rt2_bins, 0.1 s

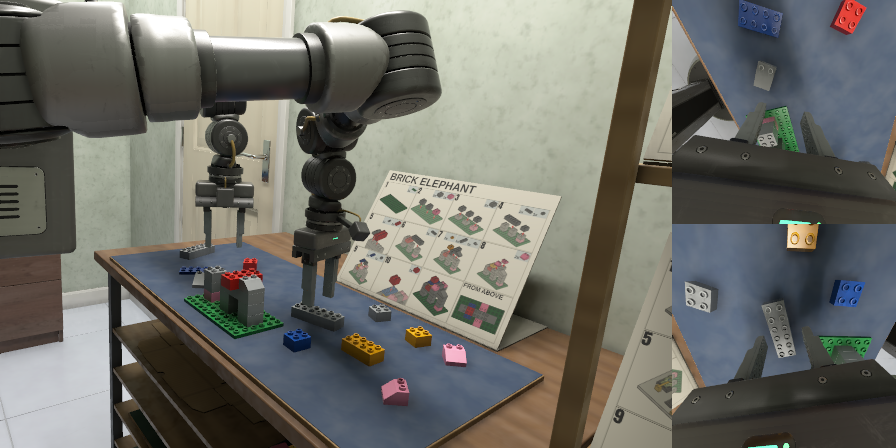R 513 -135 844, 0 0 -100, -95 -31 0, 50. L 440 101 892, 1 -1 -100, 91 -41 1, 50. Base. Camera 45 -755 1127, 61 77 -19, 79 -61 8

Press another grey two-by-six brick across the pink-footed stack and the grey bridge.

0 128 128 128 128 128 128 140 131 148 126 129 128 116 140 128 128 128
